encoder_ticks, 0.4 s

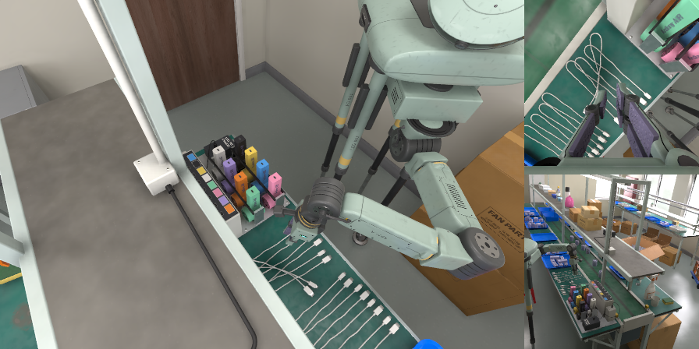R joints -9 94 71 112 80 94 -6, 523 -369 188, -3 -21 -98, -99 15 0, 16. Torso joints 617. Base. Camera 831 -431 928, -57 -4 -82, -8 100 0
1946,3113,2852,3318,2963,3120,1982,16,617,0,0,2048

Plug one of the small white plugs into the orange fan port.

1857,3073,2918,3305,3002,3162,2204,15,617,0,0,2048
